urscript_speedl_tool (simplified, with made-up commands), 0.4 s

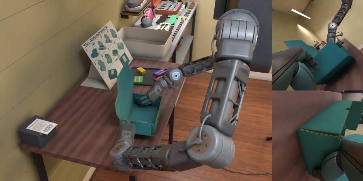R 11 871 1271, -76 55 34, -29 17 -94, 4, tips 16 39 123, 20 59 124, 4 58 125, -13 56 121. L -47 828 935, -11 77 63, -17 61 -77, 52, tips 15 -13 124, 20 -80 125, 4 -80 125, -12 -81 121. Base. Camera 1741, -1 54 84, 100 2 0

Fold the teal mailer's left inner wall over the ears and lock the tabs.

right: speedl(in_tool([0.000, 0.000, 0.000, 0.00, 0.00, 0.00]), a=5)
right: rq_move(255)
right: set_thumb([0.000, 0.000, 0.000])
right: set_index([0.000, 0.000, 0.000])
right: set_middle([0.000, 0.000, 0.000])
right: set_ring([0.000, 0.000, 0.000])
left: speedl(in_tool([0.014, -0.135, 0.062, 0.11, -0.01, -0.02]), a=5)
left: rq_move(117)
left: set_thumb([0.000, 0.000, 0.000])
left: set_index([0.000, 0.000, 0.000])
left: set_middle([0.000, 0.000, 0.000])
left: set_ring([0.000, 0.000, 0.000])
set_base([0.000, 0.000, 0.000])
